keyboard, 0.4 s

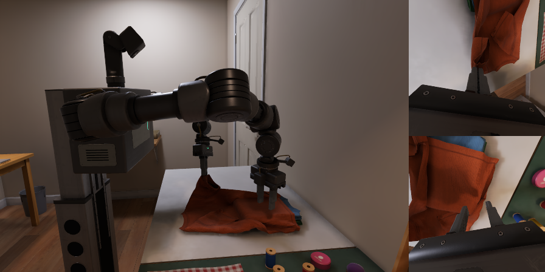R 199 362 707, 1 100 8, 52 6 -85, 40. L -8 339 948, 3 94 -34, -44 -29 -85, 2. Base. Camera 468, 0 18 98, 100 2 0

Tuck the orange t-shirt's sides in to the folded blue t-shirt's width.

R> d15 f1 w14 k1 q14 l2 L> x2
